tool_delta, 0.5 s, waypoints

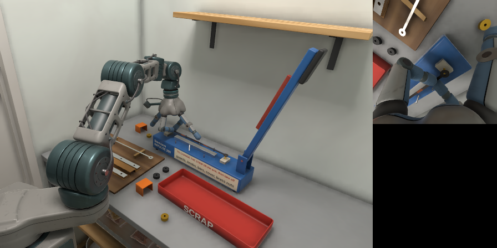R -22 508 933, 10 99 -9, 64 0 77, 0, tips 0 -8 128, 126 0 136, 0 9 128, -128 0 134. Base. Camera 587, 3 44 90, 100 -6 0

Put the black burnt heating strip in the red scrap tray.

R497500478500500500501t500503498i500500500m500496497r500500500
